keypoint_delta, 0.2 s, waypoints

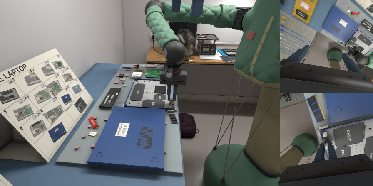R 138 410 787, 0 100 0, -99 0 13, 13. L 100 22 473, 0 100 0, -18 0 98, 110. Base. Camera 467, -1 44 90, 100 1 0

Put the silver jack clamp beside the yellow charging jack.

R498510500487500502513500498 L500500501500500499500500499 B500500500
